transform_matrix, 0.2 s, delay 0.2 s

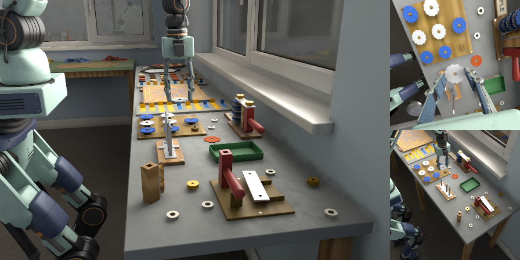R 480 29 152, 1 0 -100, 100 0 1, 56. Base. Camera 366 -1000 384, 15 93 -33, 99 -16 -1
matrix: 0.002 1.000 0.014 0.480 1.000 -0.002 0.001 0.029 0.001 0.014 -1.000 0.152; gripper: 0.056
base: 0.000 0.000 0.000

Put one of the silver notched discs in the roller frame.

matrix: 0.001 1.000 0.005 0.431 1.000 -0.001 -0.001 -0.023 -0.001 0.005 -1.000 0.150; gripper: 0.051
